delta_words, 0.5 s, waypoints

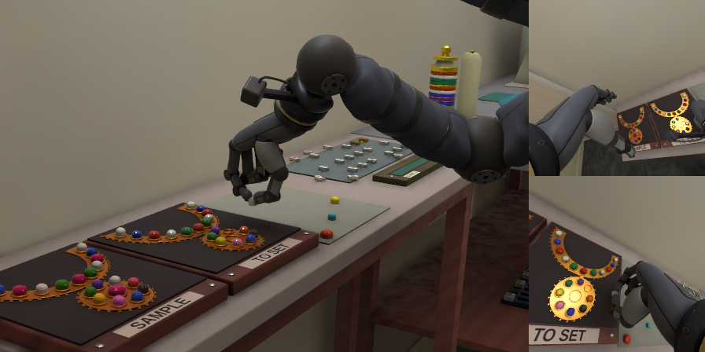R -3 310 1047, 0 100 0, -68 0 73, 1, tips 18 34 106, 19 56 108, 7 43 65, -10 41 58, -22 41 52. L -75 -6 886, 0 100 0, 95 0 -31, 96, tips 15 12 123, 21 -106 124, 4 -106 125, -13 -107 122, -28 -104 102. Camera 360, 1 25 97, 100 -4 0

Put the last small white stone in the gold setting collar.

R left 31 down 15 near 39 cw 13 open 1t500505498i501494497m500501499r500502498l500501499 L right 0
